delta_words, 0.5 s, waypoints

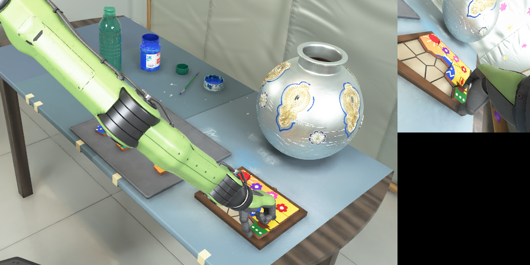R 219 893 869, 21 97 -9, 75 -11 65, 28, tips 14 17 124, 15 77 126, 6 44 73, -10 40 65. Base. Camera 932, 5 58 81, 100 -8 0

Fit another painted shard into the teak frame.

R left 43 up 32 away 29 tipnear 8 ccw 11 tipleft 8 open 1t501500500i500499500m500500501r500500500 B500500500
